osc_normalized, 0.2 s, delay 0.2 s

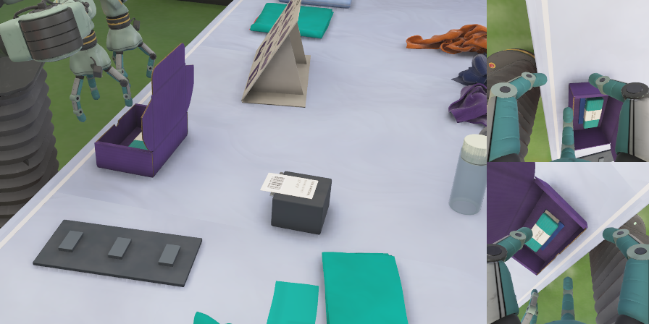R 384 -119 961, 18 0 -98, -97 17 -17, 114, tips 0 -65 147, 56 32 147, -56 33 147. L 441 121 925, 18 0 -98, 97 17 17, 70, tips 0 43 145, 37 -22 146, -37 -21 145. Base. Camera 596 -1567 1656, 8 86 -51, 100 -8 3

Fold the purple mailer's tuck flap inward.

[-0.003, 0.005, 0.002, 0.000, 0.000, 0.000, -0.61, 0.000, 0.000, 0.000, 0.000, 0.000, 0.000, 0.000, 0.000, 0.000, -0.003, 0.005, 0.001, 0.000, 0.000, 0.000, 0.02, 0.000, 0.000, 0.000, 0.000, 0.000, 0.000, 0.000, 0.000, 0.000, -0.060, 0.159, -0.120]
